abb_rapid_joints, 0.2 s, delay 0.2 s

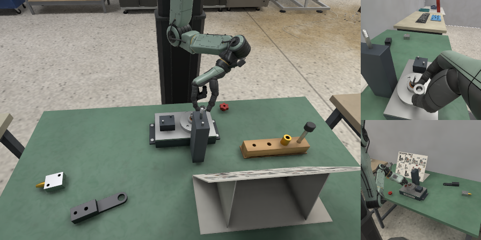R joints -33 -12 120 -50 -107 128, 436 10 125, 52 -10 -85, -18 -98 0, 12, tips 20 35 148, 20 78 150, 8 54 76, -13 52 67. Torso joints 785. Base. Camera 993 -177 677, -67 12 -73, 15 99 2
MoveAbsJ [-32.7,-12.2,119.6,-49.9,-107.4,128.1], vmax, fine, tool0;
g_MoveTo 12.0;
Set_thumb [19.6,34.8,148.3];
Set_index [20.5,77.8,149.9];
Set_middle [8.5,54.0,75.7];
Set_ring [-13.5,51.9,67.1];
Set_torso [785.0];
Set_base [0.0,0.0,0.0];

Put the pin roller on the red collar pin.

MoveAbsJ [-32.7,-12.4,118.0,-49.4,-106.3,129.5], vmax, fine, tool0;
g_MoveTo 0.0;
Set_thumb [20.5,44.0,146.3];
Set_index [21.6,68.5,147.7];
Set_middle [8.5,54.1,75.6];
Set_ring [-13.5,51.9,67.0];
